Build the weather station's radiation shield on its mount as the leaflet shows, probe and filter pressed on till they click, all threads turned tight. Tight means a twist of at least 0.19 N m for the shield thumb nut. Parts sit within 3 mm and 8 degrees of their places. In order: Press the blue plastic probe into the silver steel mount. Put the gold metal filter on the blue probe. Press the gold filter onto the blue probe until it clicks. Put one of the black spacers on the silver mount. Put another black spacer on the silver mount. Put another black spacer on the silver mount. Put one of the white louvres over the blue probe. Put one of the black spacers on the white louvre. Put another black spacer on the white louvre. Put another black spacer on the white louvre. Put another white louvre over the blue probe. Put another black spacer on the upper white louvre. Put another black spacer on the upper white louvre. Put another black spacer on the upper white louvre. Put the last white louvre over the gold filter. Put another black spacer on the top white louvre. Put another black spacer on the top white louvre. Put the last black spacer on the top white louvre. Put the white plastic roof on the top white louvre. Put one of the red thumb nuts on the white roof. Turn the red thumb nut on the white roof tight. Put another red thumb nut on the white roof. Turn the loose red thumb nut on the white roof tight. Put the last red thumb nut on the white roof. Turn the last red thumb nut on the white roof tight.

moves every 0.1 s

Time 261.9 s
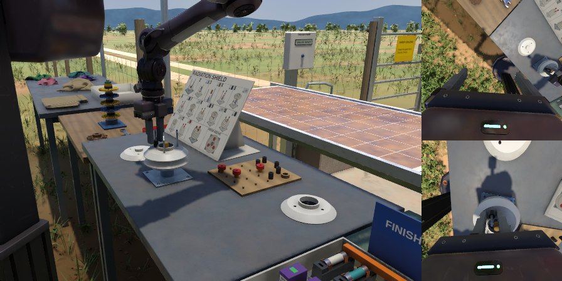C519 R458586496500600500571500571024e517483468 L368505555500600500594500466110e319424499

R501490498
R501480499e501486501
R501472499
R505469499
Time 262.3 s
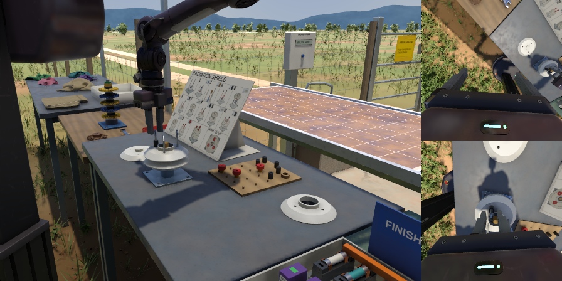C519 R458577496500600500571500571024e518478468 L368505556500600500594500466110e319424499

R521476501
R539486504
R552495507
R558502507
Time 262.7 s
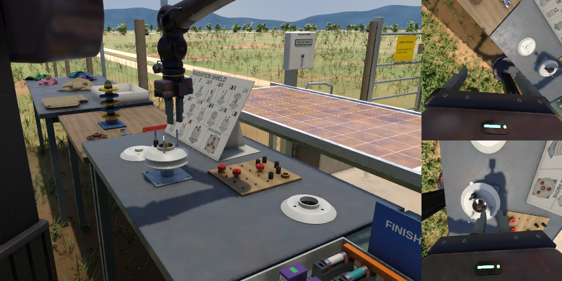C519 R476572499500600500571501571024e527473457 L368505555500600500594500466110e319424499

R559508507e515496473
R558511508
R557515508
R555520507
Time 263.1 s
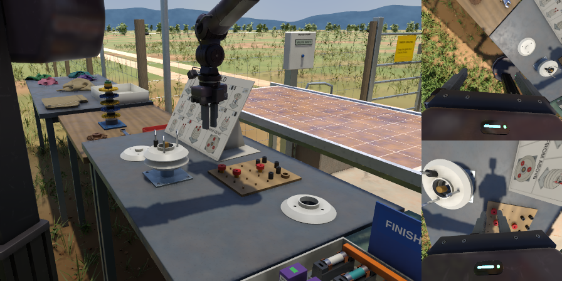C519 R502578503499600499571501571024e532473446 L369505555500600500594500466110e319424499

R554523507
R553525507501500499500e499506502
R552526507
R548526507
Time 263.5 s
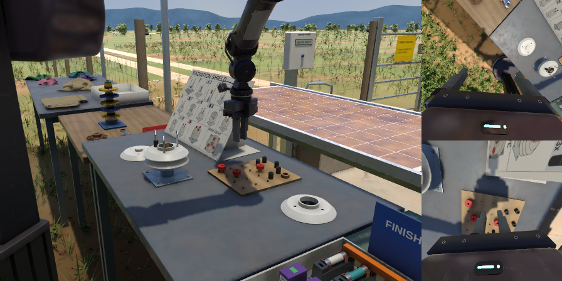C519 R526590506500600500571500571024e533476445 L369505555500600500594500466110e319424499

R541526505
R532524504
R519522502
R509518500
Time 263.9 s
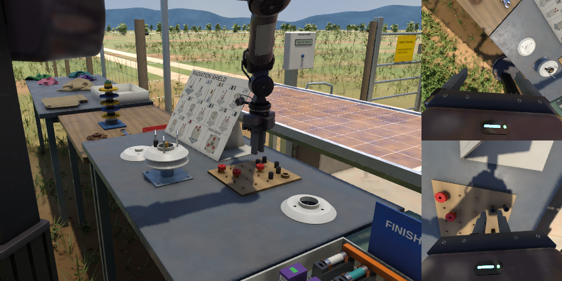C519 R538601508500600500571500571024e530483449 L369505555500600500594500466110e319424499

R502509500
R499502499
R499499499
hold
hold
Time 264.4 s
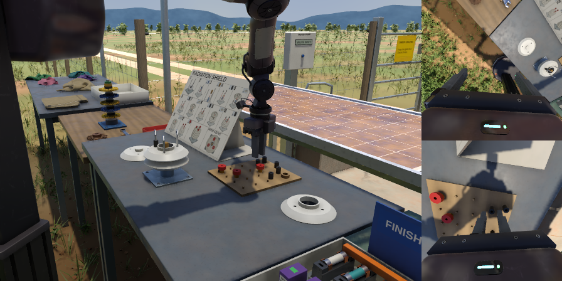C519 R539602508500600500571500571024e529485450 L369505555500600500594500466110e319424499

R499504499
R499508499
R500509499
R500508499500500500476
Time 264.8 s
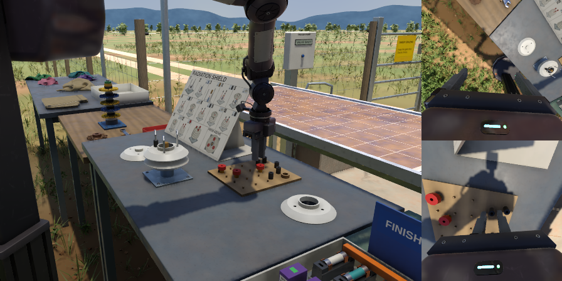C519 R539605508500600500571500571024e528487451 L369505555500600500594500466110e319424499

R499506499
R498503499
R499500499
hold
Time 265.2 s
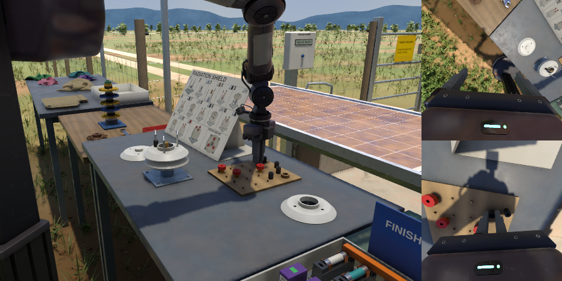C519 R539607508500600500571500571013e528488452 L369505555500600500594500466110e319424499

hold
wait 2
R500490499
R498480498
R489469495
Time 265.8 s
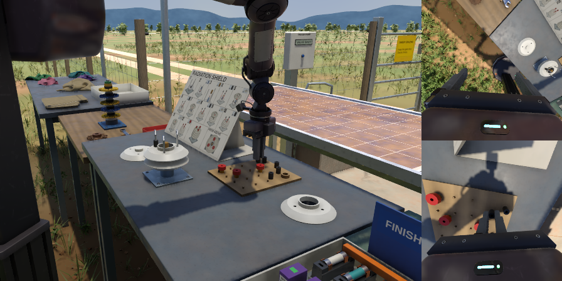C519 R538603508500600500571500571013e529486450 L369505555500600500594500466110e319424499

R479462491e510475487
R466462487e509476484
R456466483
R452469482
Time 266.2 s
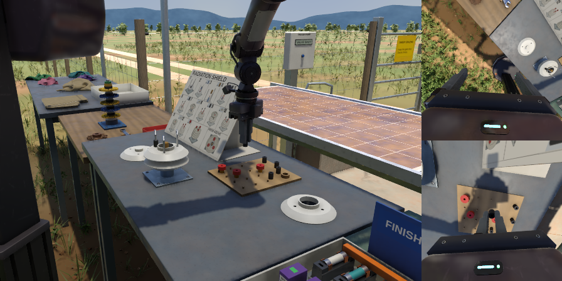C519 R525587503500600501571499571013e534476441 L369505555500600500594500466110e319424499

R452471482
R451472482
R450474481
R449477481
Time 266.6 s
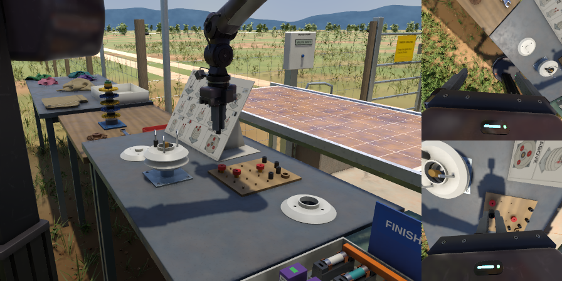C519 R503575495500600500571499571013e535473437 L369505555500600500594500466110e319424499

R448481481e496494513 Le503501502
R447485480e493495520
R447490479e491498525
R450497481e488503530
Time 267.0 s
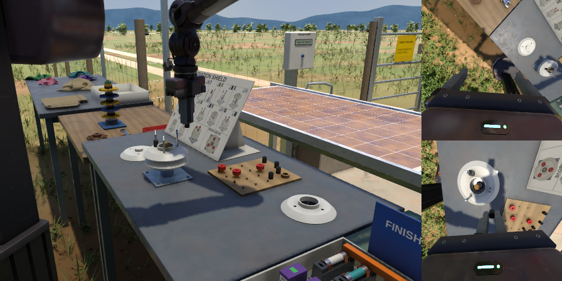C519 R480568487500600500571499571013e533471445 L369505555500600500594500466110e319425499

R456502483e486506532
R471508489e490508523
R486511494e494508512
R495507497e497505505
